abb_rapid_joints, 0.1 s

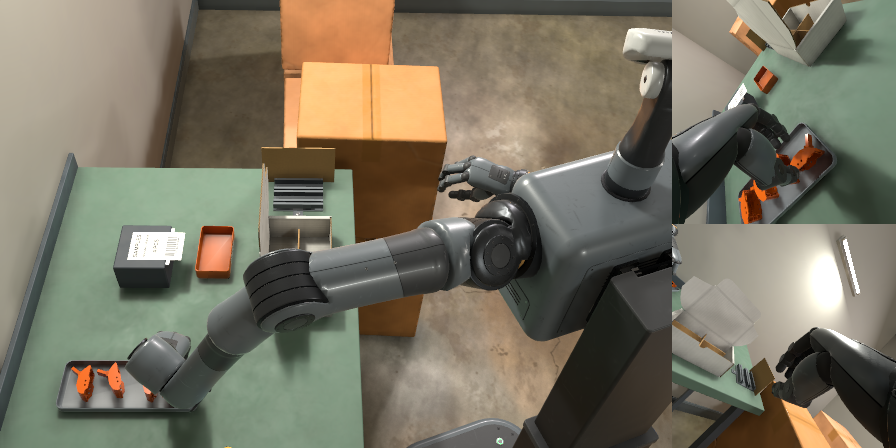R joints -7 36 -51 126 -19 -17 27, 420 35 205, 53 43 -73, 42 62 66, 14, tips 17 31 124, 25 62 124, 6 62 124, -13 40 67. L joints -44 104 -33 83 38 33 28, 255 677 83, 0 21 -98, -90 44 9, 38, tips 16 -20 124, 26 -74 124, 6 -74 125, -13 -40 66. Torso joints 812. Base. Camera -468 655 1332, 60 -24 -77, -35 -94 3
T_ROB_R: MoveAbsJ [-7.4,35.9,-50.7,126.4,-18.9,-16.8,26.7], vmax, fine, tool0;
T_ROB_R: g_MoveTo 14.5;
T_ROB_R: Set_thumb [16.9,31.1,123.6];
T_ROB_R: Set_index [24.9,62.3,124.4];
T_ROB_R: Set_middle [5.6,62.0,124.1];
T_ROB_R: Set_ring [-13.1,40.3,66.6];
T_ROB_L: MoveAbsJ [-44.0,104.1,-33.0,83.0,37.6,33.4,28.3], vmax, fine, tool0;
T_ROB_L: g_MoveTo 38.2;
T_ROB_L: Set_thumb [16.5,-19.6,123.8];
T_ROB_L: Set_index [26.0,-74.3,124.5];
T_ROB_L: Set_middle [5.6,-74.4,124.9];
T_ROB_L: Set_ring [-13.1,-40.1,66.5];
Set_torso [812.0];
Set_base [0.0,0.0,0.0];

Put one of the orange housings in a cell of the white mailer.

T_ROB_R: g_MoveTo 14.4;
T_ROB_R: Set_thumb [17.0,31.2,123.6];
T_ROB_R: Set_index [25.3,61.7,124.4];
T_ROB_R: Set_middle [5.6,61.7,124.0];
T_ROB_R: Set_ring [-13.3,40.0,66.0];
T_ROB_L: MoveAbsJ [-46.4,104.8,-30.8,85.3,42.1,30.2,23.9], vmax, fine, tool0;
T_ROB_L: g_MoveTo 38.1;
T_ROB_L: Set_thumb [16.8,-20.3,123.8];
T_ROB_L: Set_index [26.0,-74.4,124.4];
T_ROB_L: Set_middle [5.6,-73.6,124.8];
T_ROB_L: Set_ring [-13.1,-40.1,66.6];
